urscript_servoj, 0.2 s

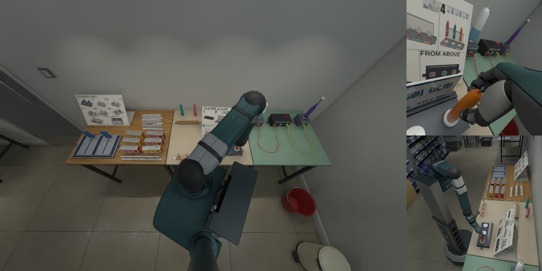R joints 106 70 107 -35 18, -54 -501 170, 16 -10 -98, -50 -87 0, 34, tips 15 21 124, 24 69 126, 6 70 126. Torso joints 980. Base. Head -64 57. Camera -29 110 1098, 24 -48 -84, -90 -44 0
servoj([1.8428, 1.2255, 1.8601, -0.6168, 0.3109])
rq_move(165)
set_thumb([0.015, 0.021, 0.124])
set_index([0.024, 0.069, 0.126])
set_middle([0.006, 0.070, 0.126])
set_torso([0.980])
set_base([0.000, 0.000, 0.0000])
set_head([-1.1136, 1.0016])

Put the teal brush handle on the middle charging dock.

rq_move(137)
set_thumb([0.015, 0.017, 0.125])
set_index([0.024, 0.077, 0.126])
set_middle([0.006, 0.077, 0.126])
